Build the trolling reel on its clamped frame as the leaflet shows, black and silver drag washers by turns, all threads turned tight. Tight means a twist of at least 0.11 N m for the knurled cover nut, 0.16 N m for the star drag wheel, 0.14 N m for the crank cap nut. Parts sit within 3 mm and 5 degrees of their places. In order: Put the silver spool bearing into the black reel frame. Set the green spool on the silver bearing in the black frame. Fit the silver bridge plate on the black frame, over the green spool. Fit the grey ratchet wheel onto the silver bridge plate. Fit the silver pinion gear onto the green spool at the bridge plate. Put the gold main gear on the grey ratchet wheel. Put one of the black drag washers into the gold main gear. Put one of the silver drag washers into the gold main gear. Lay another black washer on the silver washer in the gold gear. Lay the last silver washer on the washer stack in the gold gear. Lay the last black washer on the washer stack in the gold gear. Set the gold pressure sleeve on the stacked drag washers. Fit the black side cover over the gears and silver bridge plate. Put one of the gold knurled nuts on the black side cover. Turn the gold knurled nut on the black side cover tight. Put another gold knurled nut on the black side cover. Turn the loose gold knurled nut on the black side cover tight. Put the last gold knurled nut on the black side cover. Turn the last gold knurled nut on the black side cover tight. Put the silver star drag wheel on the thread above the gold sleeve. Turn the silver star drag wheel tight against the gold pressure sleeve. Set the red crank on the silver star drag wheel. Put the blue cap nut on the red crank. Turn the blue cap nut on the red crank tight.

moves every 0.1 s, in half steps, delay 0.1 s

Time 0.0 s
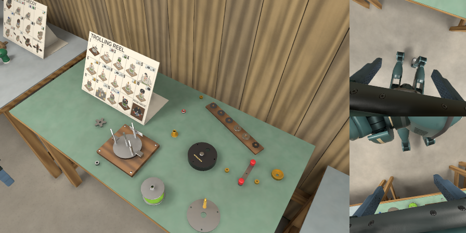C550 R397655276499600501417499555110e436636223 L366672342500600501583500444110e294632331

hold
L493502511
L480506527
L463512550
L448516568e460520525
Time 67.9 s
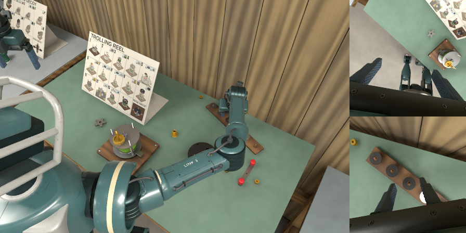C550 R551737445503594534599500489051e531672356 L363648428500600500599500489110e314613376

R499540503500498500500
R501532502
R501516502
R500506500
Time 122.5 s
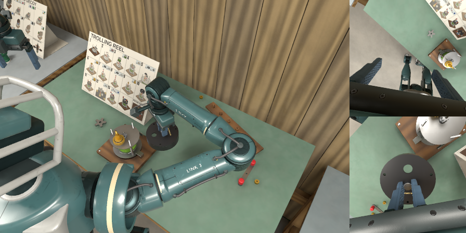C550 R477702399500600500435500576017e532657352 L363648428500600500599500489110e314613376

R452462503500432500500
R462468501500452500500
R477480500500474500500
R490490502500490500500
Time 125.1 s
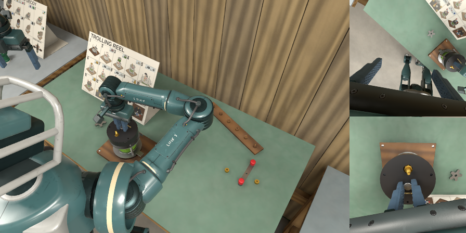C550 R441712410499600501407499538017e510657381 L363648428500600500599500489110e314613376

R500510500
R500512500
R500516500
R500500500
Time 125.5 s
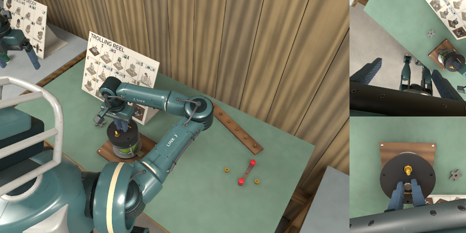C550 R441712411499600501407498538017e510657381 L363648428500600500599500489110e314613376

hold
hold
hold
hold
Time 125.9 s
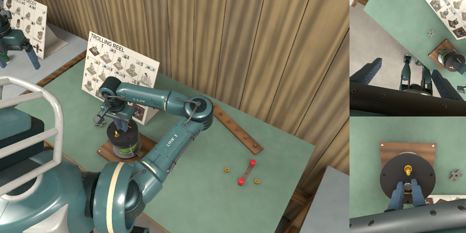C550 R441712410499600501407499538017e510657381 L363648428500600500599500489110e314613376

hold
R499496498
R499492498
hold
hold
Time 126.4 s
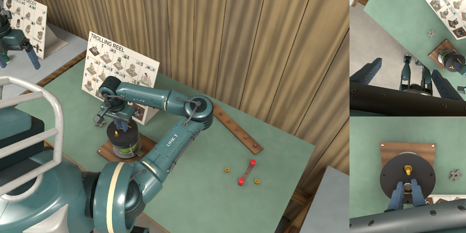C550 R441712410499600501407499538017e510657381 L363648428500600500599500489110e314613376

hold
R500500500
R501504502501502497500
R501508504503502497500
R501510502
R500512500
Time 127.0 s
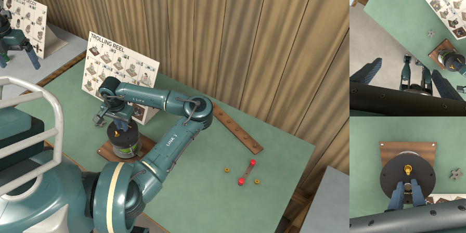C550 R441713411500600502408499538017e510657381 L363648428500600500599500489110e314613376

R500512500
R500512500
R500510500
R500510500
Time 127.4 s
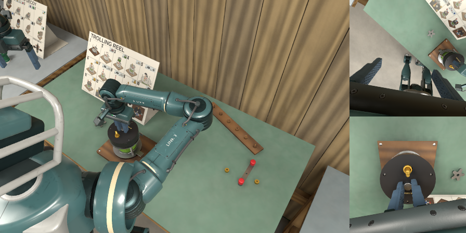C550 R441715411500600502408499538017e510658381 L363648428500600500599500489110e314613376

R500510500
R500508500
hold
hold
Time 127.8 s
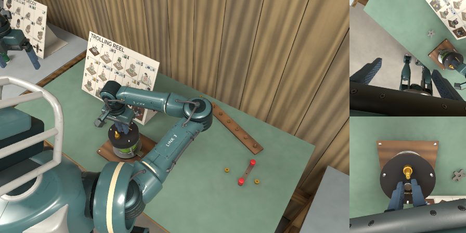C550 R441716411500600502408499538017e510659381 L363648428500600500599500489110e314613376

R500500500
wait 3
R500500500500500500510
R500500500500500500507
hold
hold
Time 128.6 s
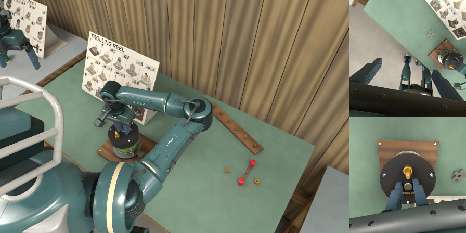C550 R441716411500600502408499538024e510659381 L363648428500600500599500489110e314613376

R501492502500502500500
R503472501500504500500
R514452508504514499500
R537446525506530500500
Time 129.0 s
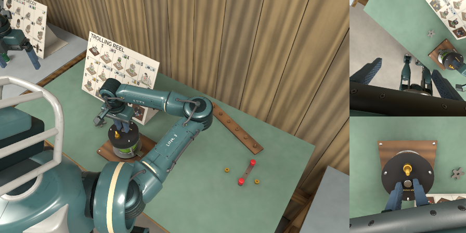C550 R442711412501600503410499543024e510656381 L363648428500600500599500489110e314613376

R561452546510546498500
R588468566515566499500
R598486577520580501500
R602500580521588505500
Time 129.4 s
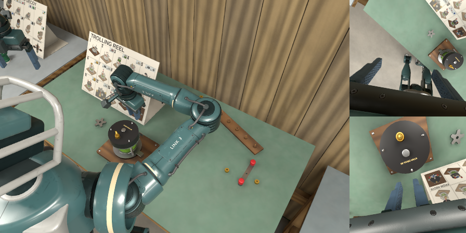C550 R458704424504599512437493577024e517654374 L363648428500600500599500489110e314613376

R595508578524588506500e525506474
R590514578527590509500e518508480
R582516574528590513500e514514486
R582520572528590518500e510518492
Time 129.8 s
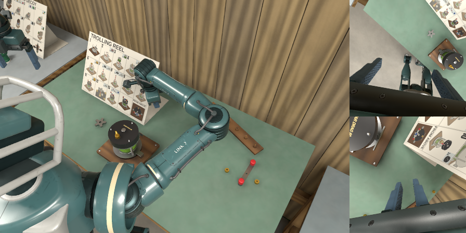C550 R477706441509596525498475597024e521656370 L363648428500600500599500489110e314613376

R577524572528586519500
R575526573531586521500
R574528573532584524500
R576532574534584528500
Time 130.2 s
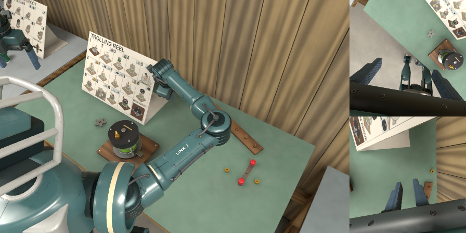C550 R494711456514591538560462571024e522661370 L363648428500600500599500489110e314613376

R574536575535582532500
R574542580536582534500
R574550581536578536500
R573562582537574538500
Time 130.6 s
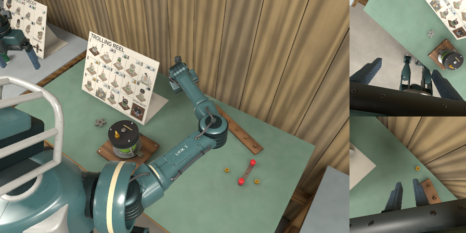C550 R510720472518585550594471515024e519669373 L363648428500600500599500489110e314613376

R568572575536568536500
R552580560531554531500
R533576543523540523500
R515560524516526515500
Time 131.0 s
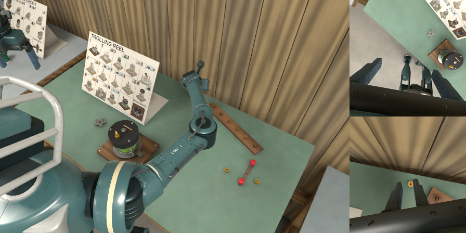C550 R522735485522578558596495471024e512680379 L363648428500600500599500489110e314613376

R504540511510514509500
R499518504
hold
R496500501
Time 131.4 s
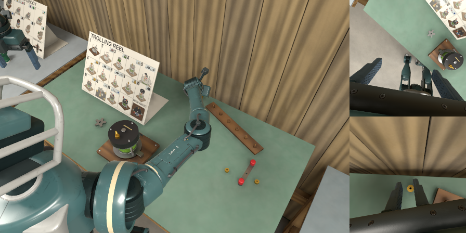C550 R523740486523577560594500465024e510683380 L363648428500600500599500489110e314613376

hold
hold
R502518499500500500506
R504534499
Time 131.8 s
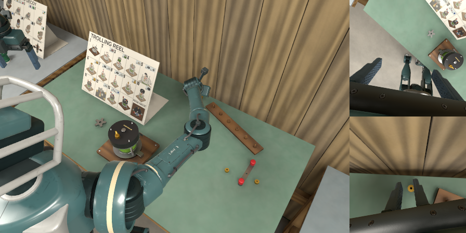C550 R523741487523576560594500465026e509683380 L363648428500600500599500489110e314613376

R503538497
R502528499
R502516499
hold
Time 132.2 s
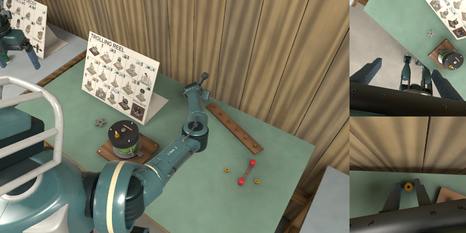C550 R523747486523577560594500465030e507686381 L363648428500600500599500489110e314613376

hold
hold
R500500500500500500481
hold
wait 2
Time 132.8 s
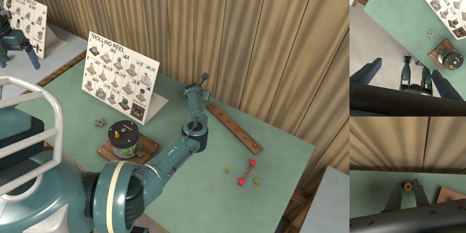C550 R523748486523576560594500465018e508686381 L363648428500600500599500489110e314613376

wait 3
R498500501500500500490
R497486499497496499500
R494458496492490496500
R484426487481474490500e523450492
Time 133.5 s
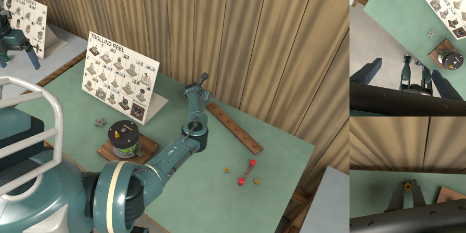C550 R523746486522577560594499467017e509684380 L363648428500600500599500489110e314613376

R466404470469456484500
R446398452456438480500
R432404442450426480500
R425416436450416484500
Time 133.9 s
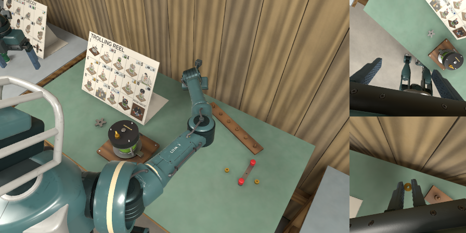C550 R515726479514588546598483503017e513671379 L363648428500600500599500489110e314613376

R423428434454414489500
R425438434457412494500
R425442434460408500500
R422448433462408507500
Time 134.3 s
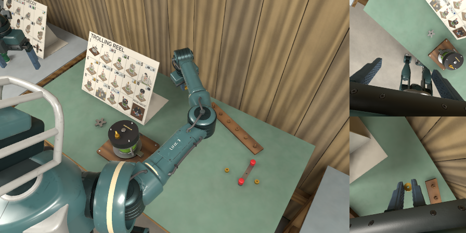C550 R499712465500598521575486565017e511663380 L363648428500600500599500489110e314613376

R420450431465406515500
R420454431470408522500
R417458430474408527500
R413462425476408532500
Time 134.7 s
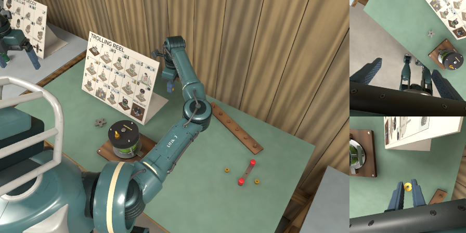C550 R483701451485599493518510598017e508660383 L363648428500600500599500489110e314613376

R410466422480410539500e489486506
R406472417482414545500e496480499
R399482411486418550500e499486498
R401502415489426551500e499512503
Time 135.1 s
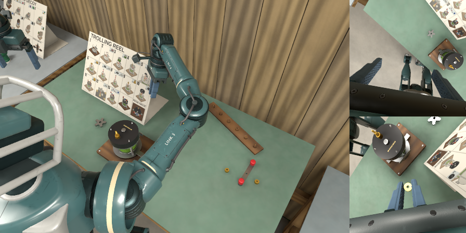C550 R464695434472590466453518586017e506657384 L363648428500600500599500489110e313612376

R411526426491440546500
R438548446494458536500
R465566468496476525500
R485566488498488513500
